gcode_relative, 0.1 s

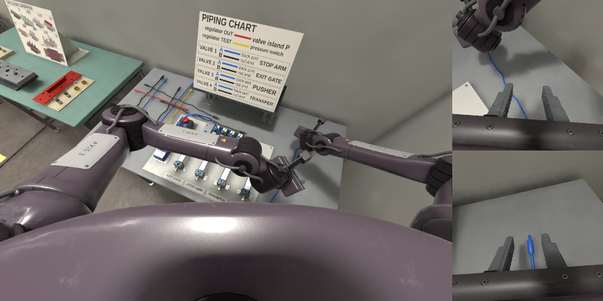R 577 -405 893, 64 -42 -64, -55 -83 0, 41. L 303 -238 1040, 26 -67 -69, -93 -36 0, 44. Base. Head 0 62. Camera 120 -3 1564, 47 0 -88, 0 -100 0

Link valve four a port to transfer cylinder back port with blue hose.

T1 G91 G1 X2.8 Y-3.5 Z-10.0 A0.1 B0.1 C1.0 S29.4
